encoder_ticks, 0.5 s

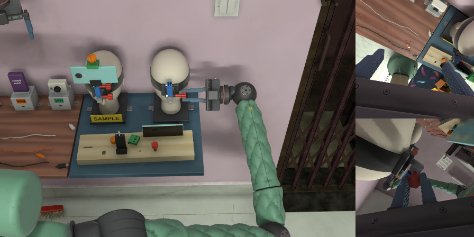R joints 1 55 24 101 -39 81 -112, 623 -564 188, 26 96 0, -65 17 -74, 20. L joints 122 20 -96 83 -61 98 -116, 771 -43 436, 0 0 -100, 0 -100 0, 110. Torso joints 523. Camera -385 -261 1184, 66 -18 -73, -27 -96 -1
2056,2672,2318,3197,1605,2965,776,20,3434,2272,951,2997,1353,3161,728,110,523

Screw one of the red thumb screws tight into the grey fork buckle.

2060,2670,2310,3206,1600,2955,780,1,3434,2272,951,2997,1353,3161,728,110,523
